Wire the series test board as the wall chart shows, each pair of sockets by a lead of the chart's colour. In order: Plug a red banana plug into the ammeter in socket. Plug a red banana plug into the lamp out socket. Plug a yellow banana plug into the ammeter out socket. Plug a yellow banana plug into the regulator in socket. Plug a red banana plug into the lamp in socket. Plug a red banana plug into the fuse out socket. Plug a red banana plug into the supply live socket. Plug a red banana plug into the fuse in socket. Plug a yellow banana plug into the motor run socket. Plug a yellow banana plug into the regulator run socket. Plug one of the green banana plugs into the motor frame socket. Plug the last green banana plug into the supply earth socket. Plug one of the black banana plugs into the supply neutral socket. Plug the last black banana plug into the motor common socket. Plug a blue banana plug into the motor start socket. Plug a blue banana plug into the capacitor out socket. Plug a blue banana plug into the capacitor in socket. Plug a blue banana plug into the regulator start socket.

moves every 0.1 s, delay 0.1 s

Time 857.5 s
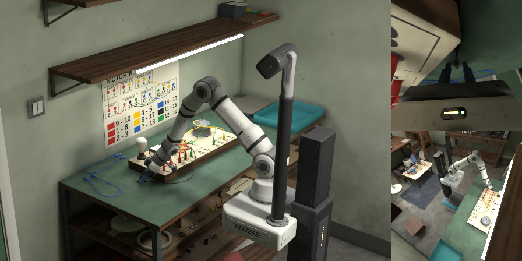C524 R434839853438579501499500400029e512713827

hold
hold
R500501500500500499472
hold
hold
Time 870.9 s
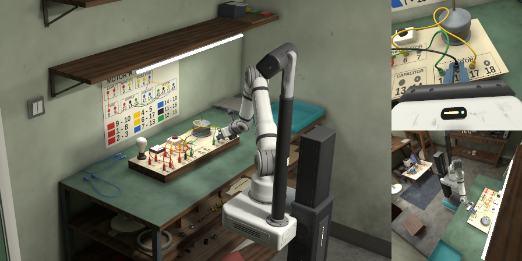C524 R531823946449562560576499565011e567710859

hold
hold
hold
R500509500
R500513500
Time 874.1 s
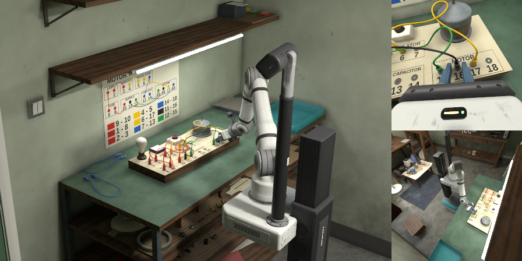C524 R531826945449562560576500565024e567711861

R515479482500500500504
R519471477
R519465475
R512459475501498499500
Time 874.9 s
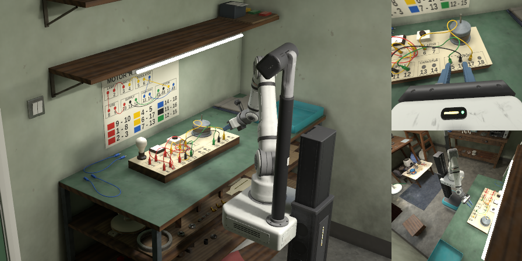C524 R538801929448562559571492570028e573691837

R441472477516476479500
R436476477517474478500
R434480476518473479500
R434486475518473480500
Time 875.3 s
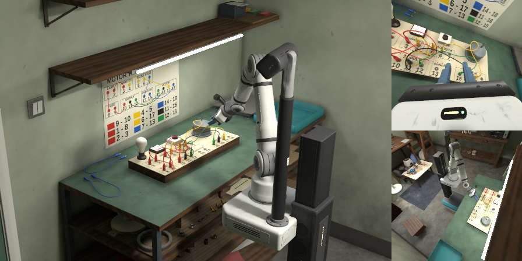C524 R516789919447564556538459583028e565685823

R434493475517473480500
R433499475517473480500
R432505475516473480500
R432508474516473480500
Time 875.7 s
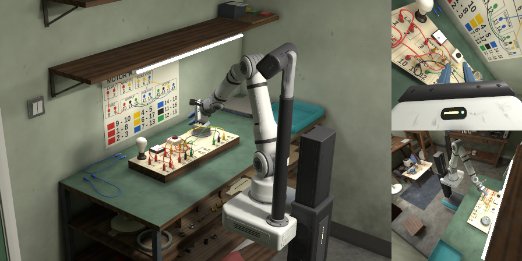C524 R489785909445566552491434575028e557685819

R432508474517473481500
R432508474518474482500
R432508475518474482500
R432508475518475483500
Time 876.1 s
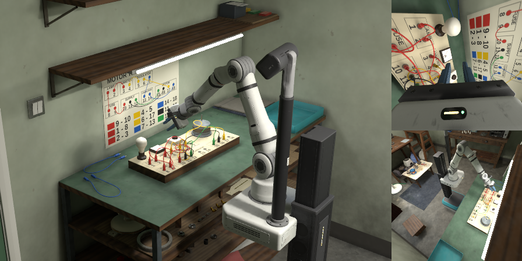C524 R461789897445569547448428545028e544689819

R433508476519476484500
R433509476519477484500
R433511477519477484500
R434516477518478484500
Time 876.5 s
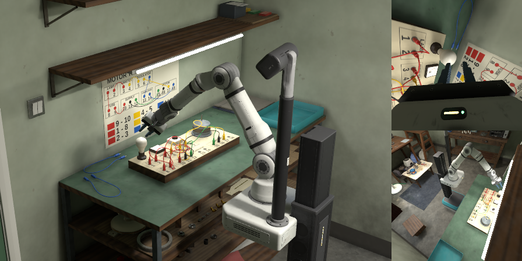C524 R433793887446570547422437503028e527696818

R437521478518479484500
R439527479518480484500
R440532479519481485500
R442535480519482485500
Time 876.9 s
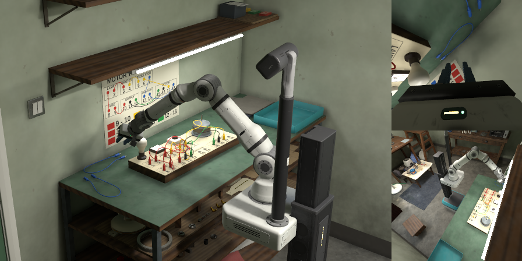C524 R407801877448570549415461465028e509710816

R444536481518483486500
R451537484515486489500
R460538487513489492500
R473535492509492495500
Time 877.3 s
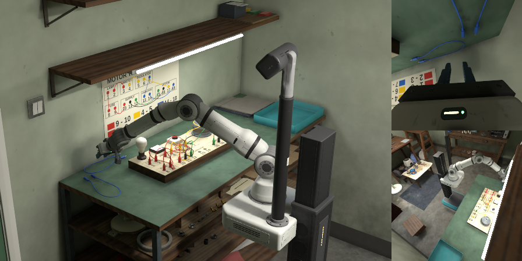C524 R384816868449567554422490439028e492731813

R484531496506495497500
R493523500
R498515500
R500507501
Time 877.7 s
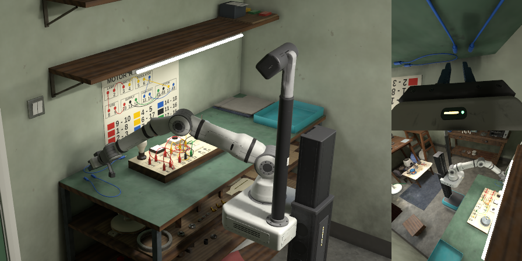C524 R376829866449565556427500432028e485745811

hold
hold
hold
hold
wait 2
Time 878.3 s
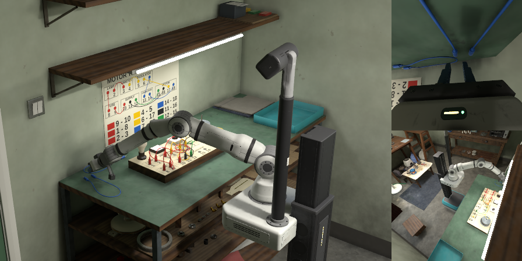C524 R376831866448565556427500432028e485747812

hold
hold
R500499500
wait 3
R501502500
R501506500
R501510500
R501512500
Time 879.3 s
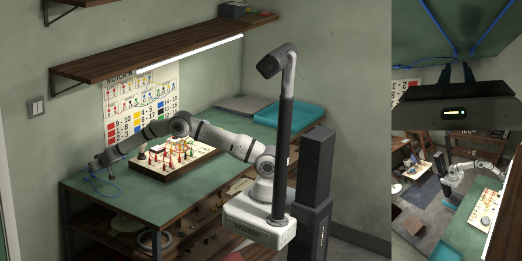C524 R377832866448565556427500432028e484747812

R501513500
R500512500
R500509500
R500505500
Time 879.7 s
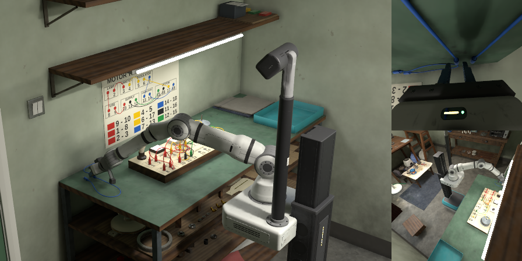C524 R377837866448565556427500432028e483750812

hold
R500501500
R500501499500500500472
hold
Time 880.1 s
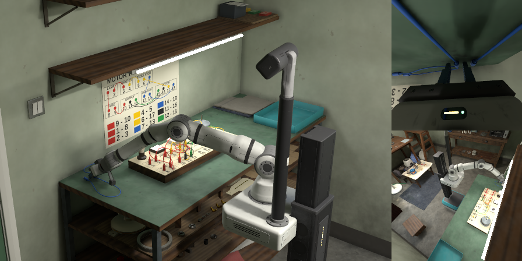C524 R377839866448565556427500432028e483751812

R500499500
hold
hold
hold
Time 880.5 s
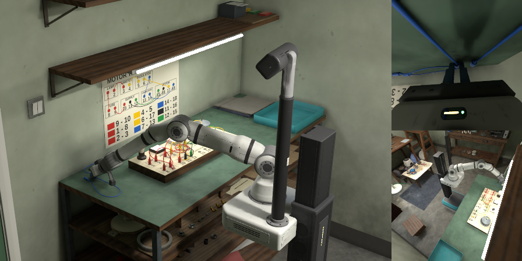C524 R377839866448565556427500432012e483752812

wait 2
R501495500
R501490499
R501480499
R504473499500501499500
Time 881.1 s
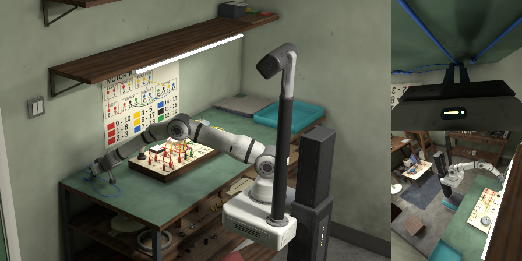C524 R377836866448565556427500432012e484750812

R513464497499502498500
R525460493497504497500
R539457489494506496500
R553458485492509494500
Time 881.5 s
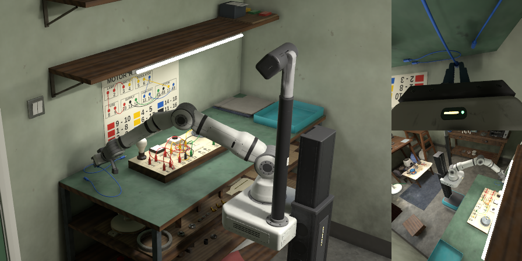C524 R383822864452567556424500435012e488737811

R567460482491511493500
R575462479490513493500
R580463478490514494500
R581463478490514494500
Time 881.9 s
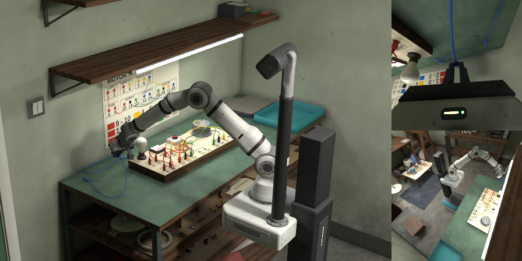C524 R411805857466577554415499447012e503712806

R581463477490514495500
R580463477489514497500
R579463477490514498500
R579462477490514500500
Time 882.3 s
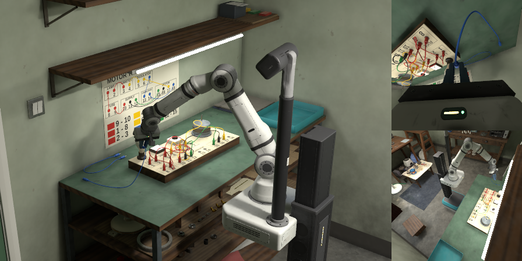C524 R443790848479586547407497464012e527691800

R579462476490515501500
R578462478490515503500
R575465485490517504500
R573470495490520505500
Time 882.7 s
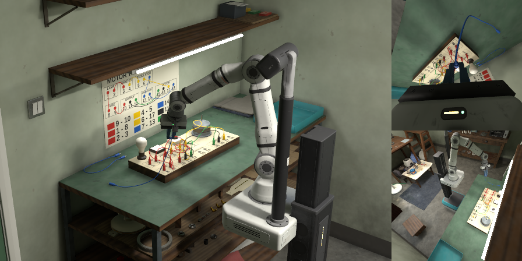C524 R475775840485591539402490485012e558679792

R568477511489525506500
R564483527489529506500
R558490546488534504500
R554495559487537504500
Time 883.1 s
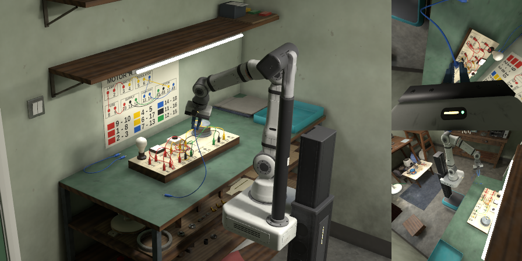C524 R502766847489595529404482522012e581677783

R552499568487538504500
R552500572487537506500
R551500573488535507500
R549501573490533509500
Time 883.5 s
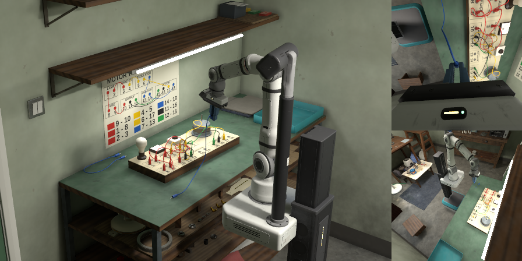C524 R520765870493598516426484565012e574677789

R548501573491531510500
R549500574493528512500
R549500575494525513500
R548500575496523514500
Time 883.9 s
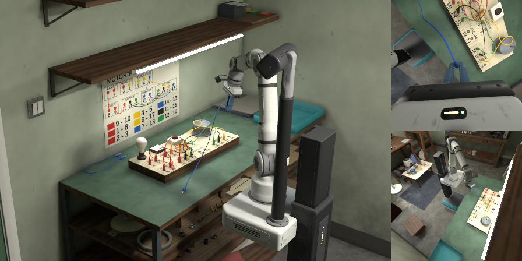C524 R541765904482598506467488594012e570680810

R544502574498520515500
R538506572499516515500
R526516568498512515500
R511527563497508516500
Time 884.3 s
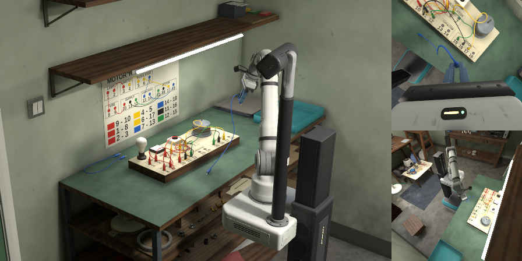C524 R556766930466594508492489599012e576690834

R493541555495504516500
R481550548494502516500
R474556539495500514500
R474557530496499512500
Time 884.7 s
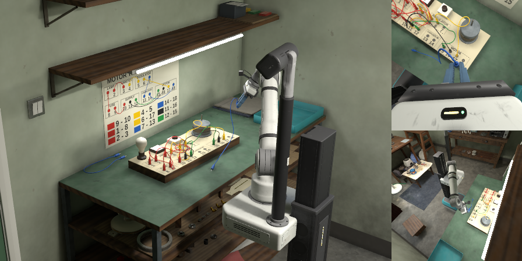C524 R555780952447585504501496600012e581710859

R479554521498499509500
R486551514499499506500
R493546507
R497542502
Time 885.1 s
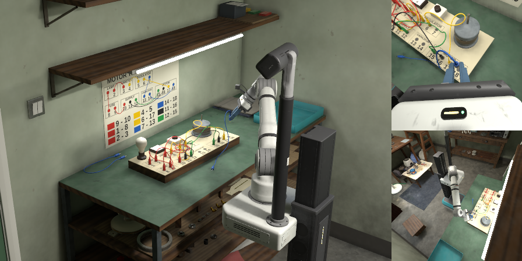C524 R546802962436577499499500600012e580729873

R500535500
R500528500
R500519500
R500512500
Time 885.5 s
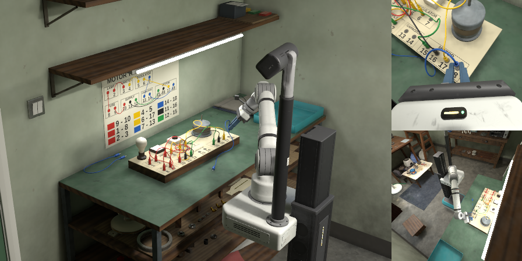C524 R545818962436577499499500600012e580736877

hold
hold
hold
hold
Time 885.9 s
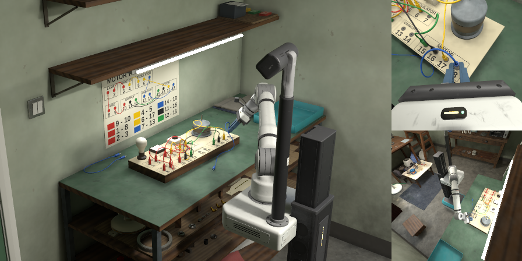C524 R545820962436577499499500600012e580738878

R500500500
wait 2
R499502500
R499504500
R499506500
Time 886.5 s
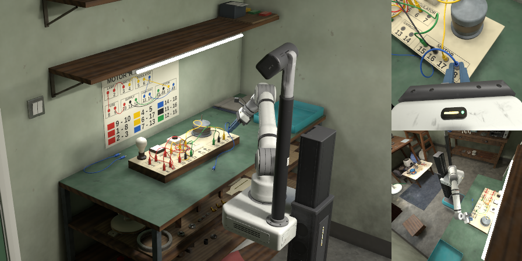C524 R545821962436577499499500600012e580738878

R500506500
R500507500
R500506500
R500506500
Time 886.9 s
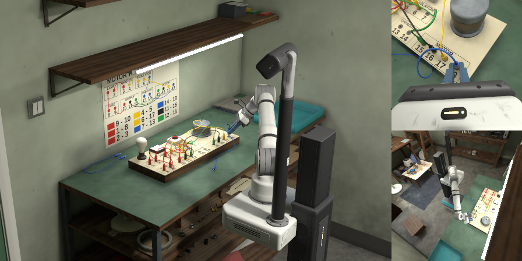C524 R545824962436577499499500600012e580739878

R500506500
hold
R500504500
hold
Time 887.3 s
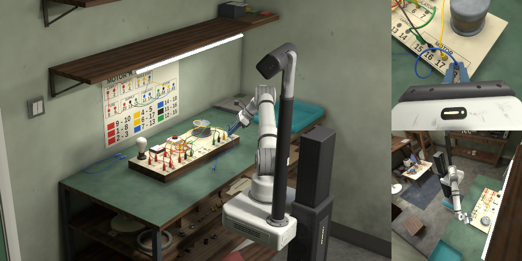C524 R545825962436577499499500600012e580740879

hold
hold
R500506500
R500511500
R500513500
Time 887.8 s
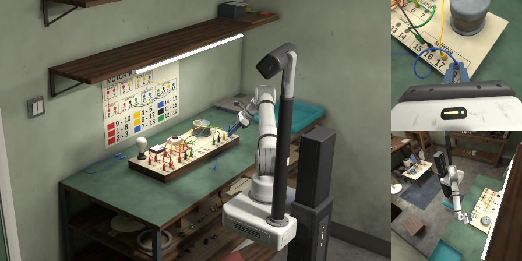C524 R545825962436577499499500600012e580740879

R499514500
R499512500
R499509500
R499506500
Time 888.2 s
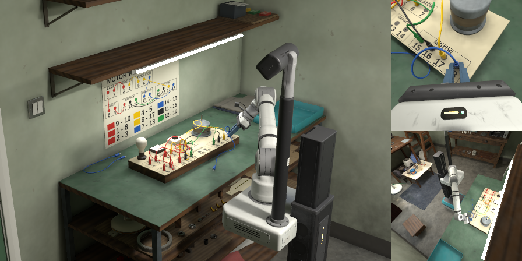C524 R545827962435576500499500600012e580742879

R499503500
R499500500
R500499500
hold
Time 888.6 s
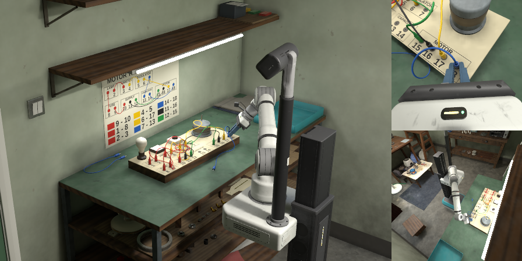C524 R545827962436576499499500600012e580741879

hold
hold
R500500500500500500512
hold
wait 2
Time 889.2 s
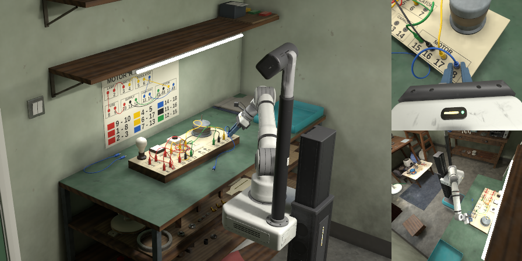C524 R545827962436577499499500600023e580741879

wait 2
R502497500
R506492500
R512485499
R517478499500500501505
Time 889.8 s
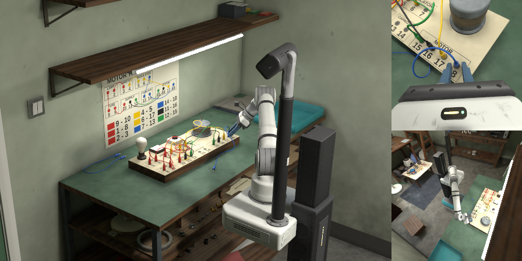C524 R546826962436577499499500600024e581740879

R522469500
R524463499499501500500
R520459494495503499500
R514461487491506498500
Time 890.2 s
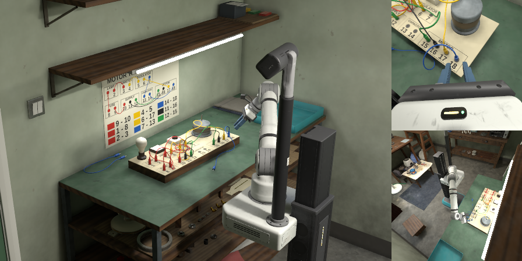C524 R554814962435576499500501600029e585735876

R502464479485510497500
R492470470478514496500
R482478460471519494500
R476487453466522491500
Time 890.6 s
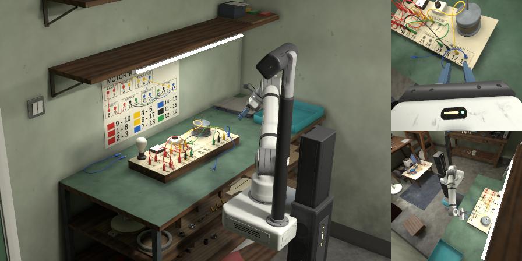C524 R556799954438578492514520597029e585725871

R472494448465524487500
R470498447464524485500
R470501446465524482500
R471504446466523480500
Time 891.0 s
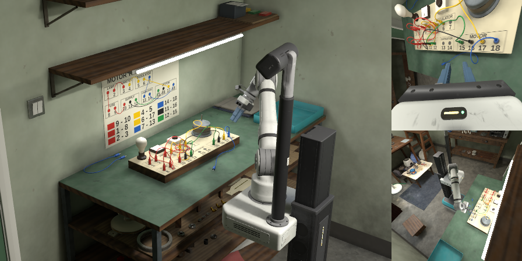C524 R546795934447580474549555568029e577714863

R471505446468522477500
R472507447470521474500
R472510447472520471500
R473513449474519470500
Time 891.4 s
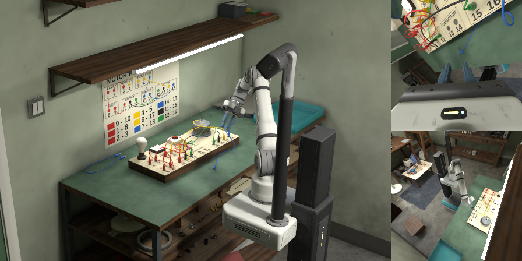C524 R535797912461579453582553521029e568708858

R476518455478517471500
R481524462482513474500
R486531471487509479500
R490536480491506485500
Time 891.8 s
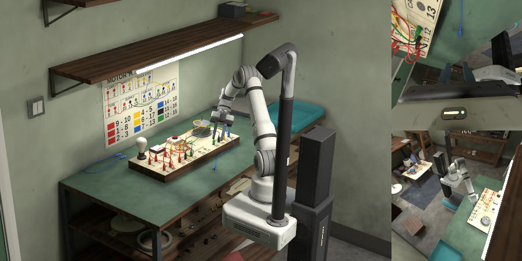C524 R526803895478575438597520490029e558709856

R495541489496504492500
R498542496499502497500
R499538499500500499500
R500531500
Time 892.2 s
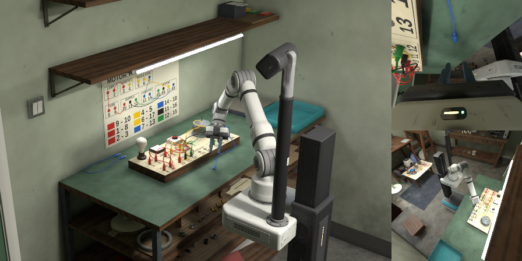C524 R523820887487571431598500481029e552716862

R500521500
R500513500
R500506500
hold
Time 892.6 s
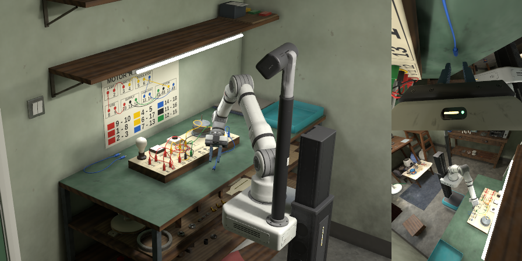C524 R523830887487571431598499481029e551722865

hold
hold
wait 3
R500503500
R500506501501500500500
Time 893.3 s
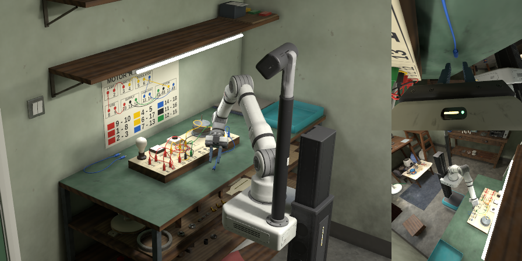C524 R523831887487571431598499481029e551722866

R500510501501501500500
R500512500
R501513500
R500512501
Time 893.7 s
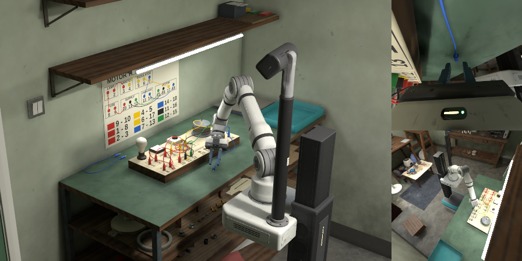C524 R523835887487572432598500481029e551724867

R500509500
R500506500
hold
hold
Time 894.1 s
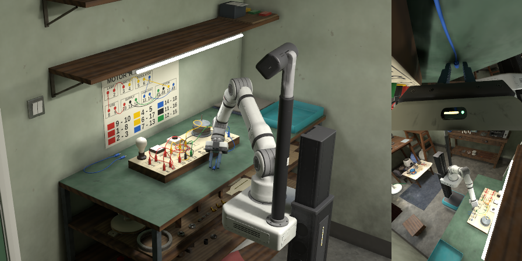C524 R523839887487572432598500481029e550727868

R500500500500500500471
hold
hold
hold
hold
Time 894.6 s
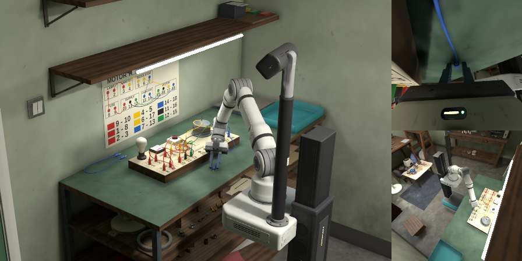C524 R523839888487572432598500481024e550727869

hold
hold
hold
R500495500
R500489500
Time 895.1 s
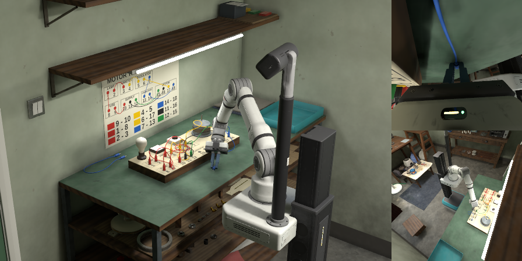C524 R523839888487572432598500481012e550727869

R500480499
R500471499
R500461500
R500454500499500501500
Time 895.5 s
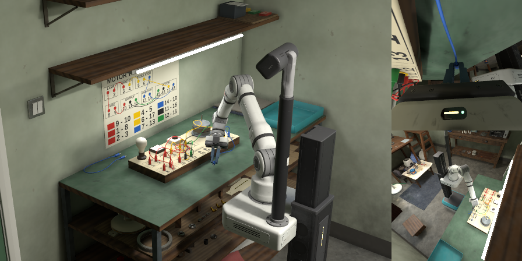C524 R523829888487572432598500480012e551722866

R499452498500498503500
R498453497501496506500
R495457494504492512500
R492462492507488518500
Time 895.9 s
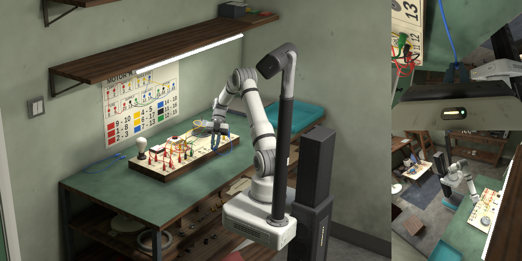C524 R522810887485572432599506484012e553712858

R490470492510484525500
R488476495513480530500
R489484503517479533500
R490488512520479533500
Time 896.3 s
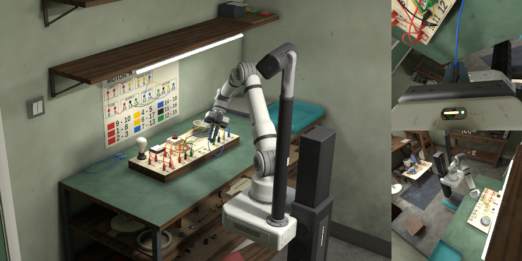C524 R518799884473574439590542512012e557702849

R493493522523479532500
R495496530525480531500
R496499534527480529500
R497499536529480527500
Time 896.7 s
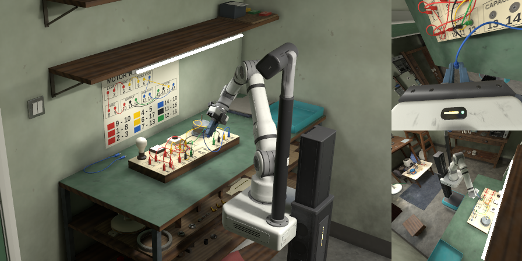C524 R515796894454575452554566551012e561700847

R497499536531480524500
R497499537532481522500
R497499536533481520500
R498501535533481517500
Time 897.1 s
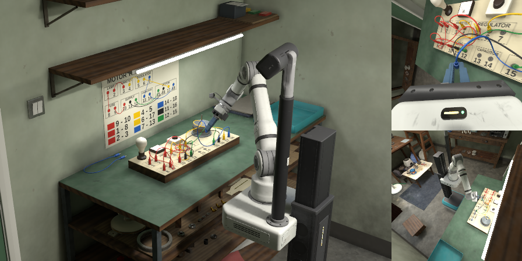C524 R513796907441573467518552583012e564701850

R499505531530483514500
R499511526526486511500
R499520519520490507500
R499526513514494504500
